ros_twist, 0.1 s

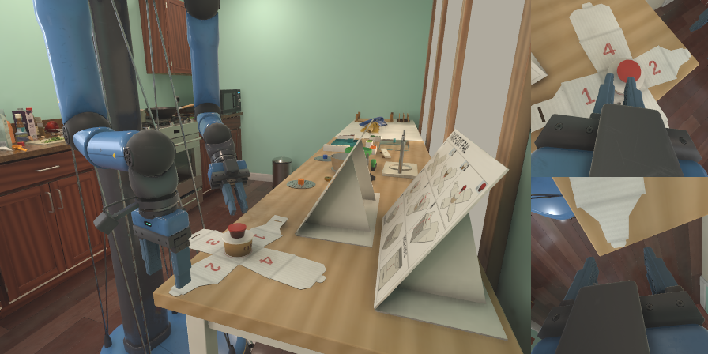R 432 -283 52, 0 3 -100, 100 0 0, 69. L 409 -47 94, 62 -41 -67, -55 -84 0, 18. Base. Camera 870 -608 376, -54 80 -27, 83 56 -2

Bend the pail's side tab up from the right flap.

right_twist: {linear: {x: 0.000, y: 0.000, z: -0.109}, angular: {x: 0.00, y: 0.00, z: 0.00}}
right_gripper: {position: 0.066}
left_twist: {linear: {x: 0.000, y: 0.000, z: 0.000}, angular: {x: 0.00, y: 0.00, z: 0.00}}
left_gripper: {position: 0.014}
cmd_vel: {linear: {x: 0.000, y: 0.000}, angular: {z: 0.00}}
